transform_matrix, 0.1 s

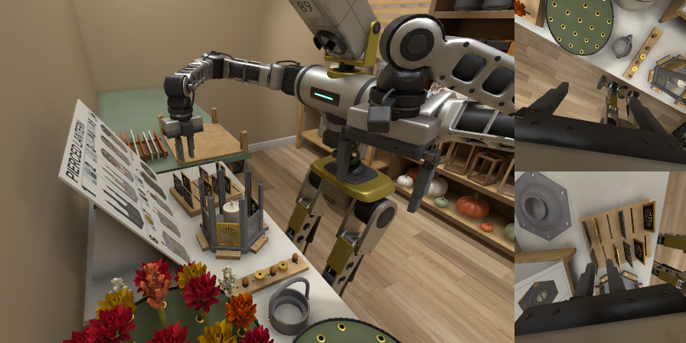R 462 -204 173, 0 0 -100, -99 -10 0, 22. L 306 352 312, 0 1 -100, 22 -98 0, 110. Base. Camera 654 588 546, -43 -76 -48, -87 49 0
right matrix: 0.101 -0.995 0.004 0.462 -0.995 -0.101 -0.004 -0.204 0.004 -0.003 -1.000 0.173; gripper: 0.022
left matrix: 0.976 0.216 0.001 0.306 0.216 -0.976 0.005 0.352 0.002 -0.005 -1.000 0.312; gripper: 0.110
base: 0.000 0.000 0.000

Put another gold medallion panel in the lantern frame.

right matrix: 0.122 -0.993 0.004 0.459 -0.993 -0.122 -0.001 -0.234 0.002 -0.004 -1.000 0.135
left matrix: 0.976 0.217 0.001 0.306 0.217 -0.976 0.006 0.352 0.002 -0.006 -1.000 0.311
